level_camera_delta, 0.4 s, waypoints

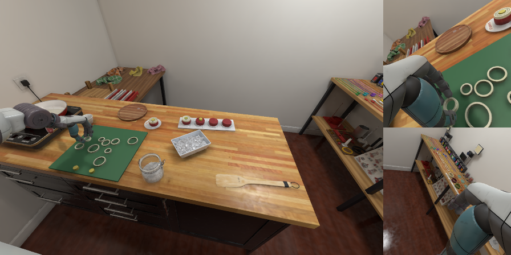R 644 217 147, 0 100 0, 85 0 53, 119, tips 21 -14 152, 30 130 154, 6 130 155. L -562 555 558, 0 100 0, -12 0 -99, 24, tips 21 -33 153, 30 -80 155, 5 -74 154. Base. Head 12 41. Camera 1525, 0 66 75, 100 0 0

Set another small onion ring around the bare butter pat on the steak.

R501501500t500500500 L586471527497502498485t500496500i500503499m500500500 B500500500
